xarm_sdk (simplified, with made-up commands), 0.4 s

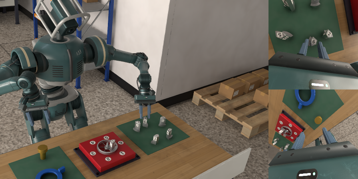R 412 -284 211, 11 19 -98, -56 -80 -22, 62. L 432 311 56, 44 -22 -87, -44 -90 1, 32. Base. Camera 1562 -747 1071, -67 57 -48, 60 79 10
right.set_servo_cartesian([411.9, -283.8, 211.2, -167.4, 1.2, -34.9])
right.set_gripper_position(476)
left.set_servo_cartesian([431.8, 311.0, 55.7, 179.5, -29.4, -25.6])
left.set_gripper_position(249)
base.move(0.0, 0.0, 0.0)

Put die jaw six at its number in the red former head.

right.set_servo_cartesian([412.0, -283.9, 211.1, -167.4, 1.2, -34.9])
left.set_servo_cartesian([434.5, 309.0, 49.0, 179.6, -29.4, -25.8])
base.move(-0.2, 0.1, 0.0)
